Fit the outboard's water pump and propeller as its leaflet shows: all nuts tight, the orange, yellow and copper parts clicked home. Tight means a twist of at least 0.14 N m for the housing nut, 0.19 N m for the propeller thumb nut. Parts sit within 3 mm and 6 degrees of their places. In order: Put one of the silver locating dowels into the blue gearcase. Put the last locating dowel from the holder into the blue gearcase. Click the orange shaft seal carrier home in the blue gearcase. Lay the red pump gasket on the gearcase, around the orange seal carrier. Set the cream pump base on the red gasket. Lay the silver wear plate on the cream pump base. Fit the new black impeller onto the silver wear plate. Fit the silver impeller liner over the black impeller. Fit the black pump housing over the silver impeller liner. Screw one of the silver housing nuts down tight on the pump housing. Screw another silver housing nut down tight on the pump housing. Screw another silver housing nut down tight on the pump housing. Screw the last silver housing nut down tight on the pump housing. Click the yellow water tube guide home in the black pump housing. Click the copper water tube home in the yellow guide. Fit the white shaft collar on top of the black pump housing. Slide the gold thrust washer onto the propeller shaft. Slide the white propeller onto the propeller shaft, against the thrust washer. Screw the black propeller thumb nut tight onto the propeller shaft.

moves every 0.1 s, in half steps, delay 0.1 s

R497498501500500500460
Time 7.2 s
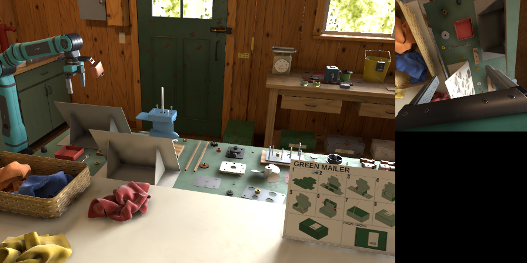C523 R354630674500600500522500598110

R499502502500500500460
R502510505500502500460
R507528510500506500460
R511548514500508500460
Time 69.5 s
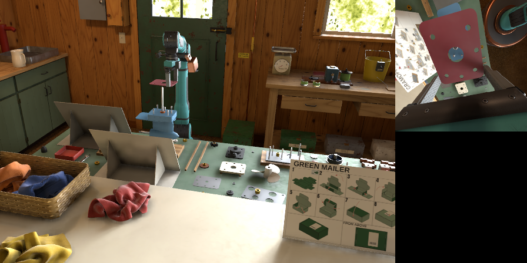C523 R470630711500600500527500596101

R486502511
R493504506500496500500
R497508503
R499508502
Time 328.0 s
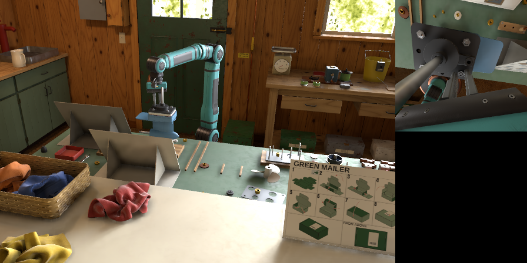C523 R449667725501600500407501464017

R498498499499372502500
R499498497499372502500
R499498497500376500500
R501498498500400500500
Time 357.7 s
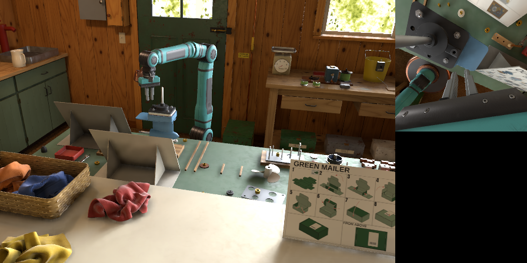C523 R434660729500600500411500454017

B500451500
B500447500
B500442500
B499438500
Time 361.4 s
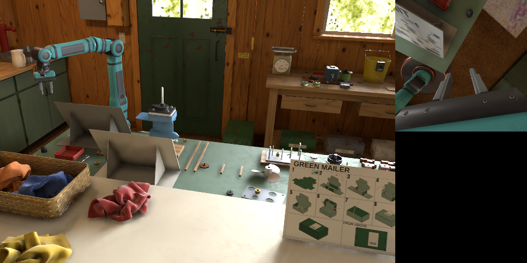C523 R280665750498600500417498444042

R516538387496480505500
R524542388497484503500
R530544389497488503500
R538546392495492502500
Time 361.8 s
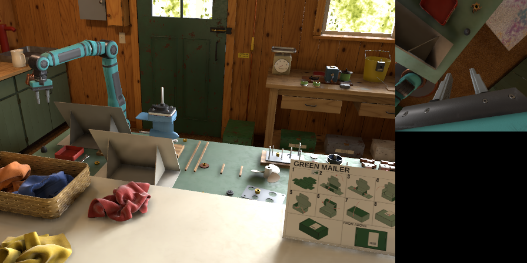C523 R283672728495600498425495435042

R543548394
R551550400494502499500
R558552405496508498500
R563552408495510496500
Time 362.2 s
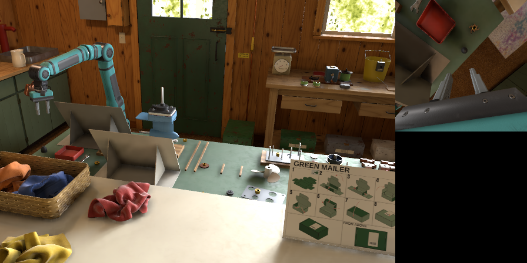C523 R291682708495600495426493433042

R567554410497510497500
R568556412497508497500
R567556414
R567554414499502497500
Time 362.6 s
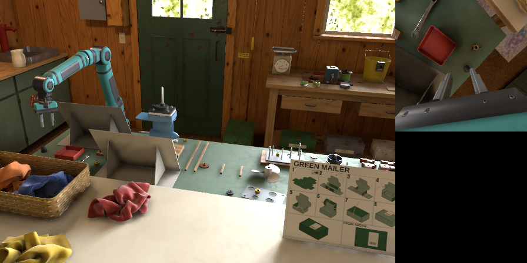C523 R303693691496600495422494438042

R565554413500500496500
R565558413502496496500
R564558412501494498500
R564558412503492499500
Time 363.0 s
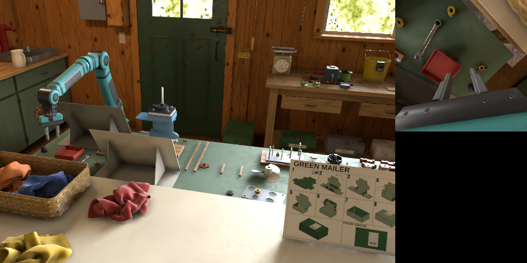C523 R315704674498600496422496437042

R561554413503490499500
R557552418503488497500
R553548425503488497500
R545542435503490499500
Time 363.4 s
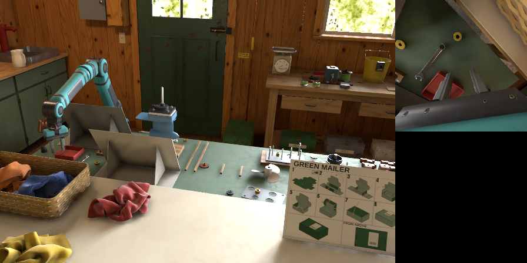C523 R326714658499600498427498432042

R538536445501490498500
R530528457501492498500
R524520467501494498500
R517514477500496500500
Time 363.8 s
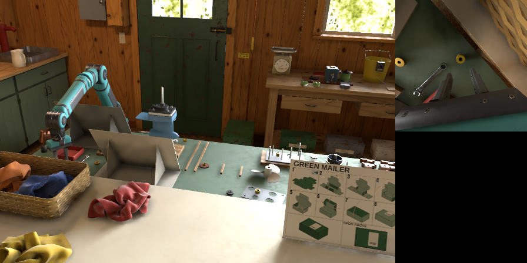C523 R333721648500600500431500428042

R511508485500496500500
R505502494
hold
hold
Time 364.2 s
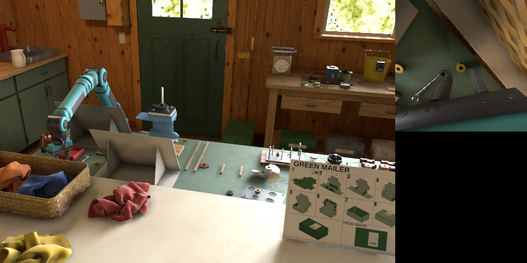C523 R335723645500600500432500426042

hold
hold
hold
R497496503
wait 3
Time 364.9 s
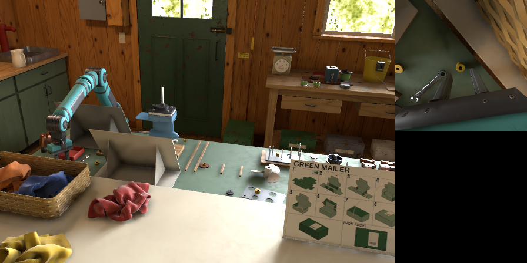C523 R334723645500600500432500426042

R499506502
R500514500
R502526501
R502532501
R502534501
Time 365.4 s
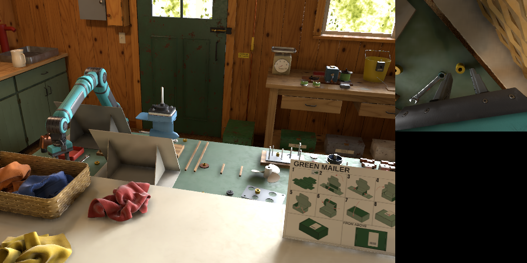C523 R334727645500600500432500426042

R500530500
R499524502
R498518504
R499510502
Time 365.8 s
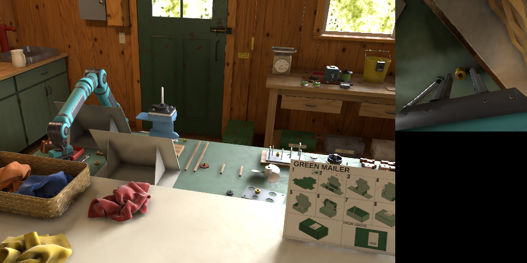C523 R335733644500600500432500426042

hold
hold
R499496502498502499473
hold
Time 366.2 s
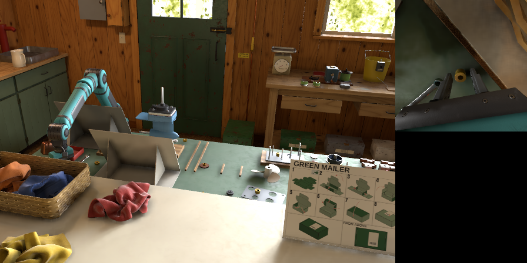C523 R335734644500600500432500426042

R499496502500500500500
hold
hold
hold
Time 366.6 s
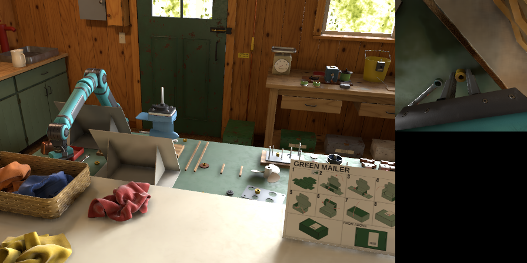C523 R335734644500600500432500427023

R499486502
R502476505
R509458513500500496500
R522444525499500493500
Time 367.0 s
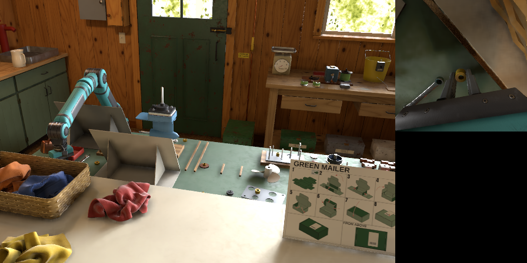C523 R335731645500600500432500427023

R542432543499500488500
R559428559500500485500
R571426567501500483500
R575426571502500486500
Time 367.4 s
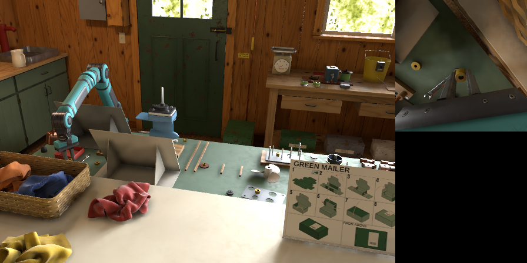C523 R345718654509600499432505427023

R578426570501502487500
R582428567502502490500
R584430566
R585432565
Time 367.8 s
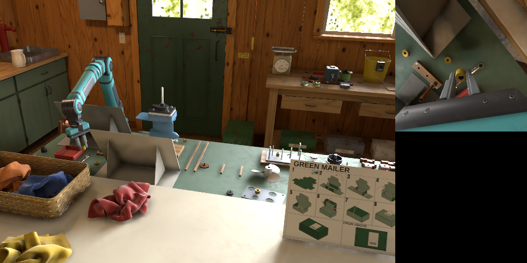C523 R360705667515599500432510428023

R588434562502500501500
R589436560503502503500
R592440559503502508500
R593440557502502510500
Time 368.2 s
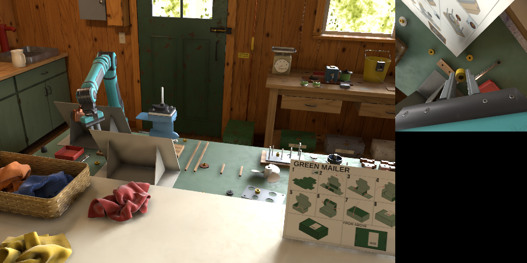C523 R377693678512599501431509428023

R594442555503500512500
R594442553503500512500
R594444553503500512500
R594444553501498512500
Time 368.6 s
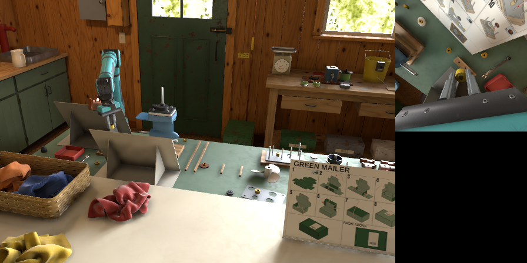C523 R396683687503600503430504429023

R594442555500496509500
R594440555501494507500
R594438555500494504500
R592438554500492504500
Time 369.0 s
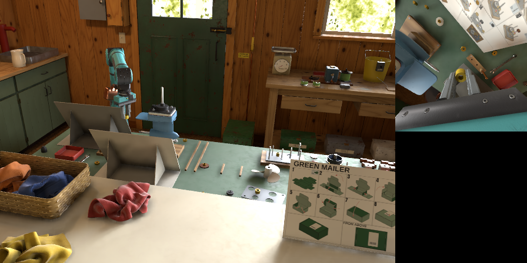C523 R414672697497600503432500427023

R591438556499490502500
R589438555498488499500
R584440553499486497500
R576444550500486496500
